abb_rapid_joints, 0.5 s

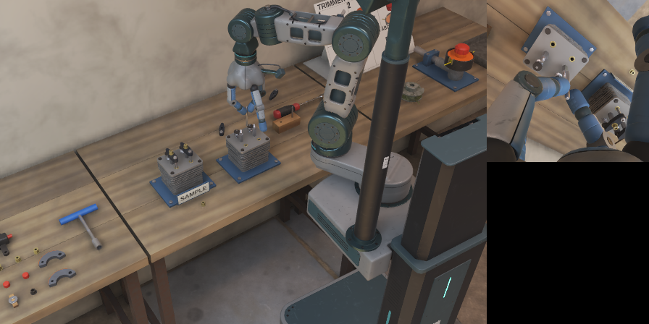R joints -30 -7 -15 118 1 77 -52, 407 235 1051, 0 0 -100, 4 100 0, 1, tips 0 -10 157, 98 0 155, 0 10 157, -98 0 155. Torso joints 567. Base. Camera -764 876 2018, 66 -35 -66, -49 -87 -2
MoveAbsJ [-30.0,-7.5,-15.0,117.9,1.2,77.2,-51.7], vmax, fine, tool0;
g_MoveTo 0.9;
Set_thumb [0.0,-10.1,157.0];
Set_index [98.5,0.0,155.4];
Set_middle [0.0,9.8,157.1];
Set_ring [-98.5,0.0,155.4];
Set_torso [567.0];
Set_base [0.0,0.0,0.0];

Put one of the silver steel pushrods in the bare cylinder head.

MoveAbsJ [-29.6,-9.7,-12.4,126.8,0.3,65.5,-55.8], vmax, fine, tool0;
g_MoveTo 0.0;
Set_thumb [0.0,-2.9,152.6];
Set_index [98.4,0.0,155.5];
Set_middle [0.0,-2.2,149.9];
Set_ring [-98.4,0.0,155.5];
Set_base [0.3,0.0,0.0];
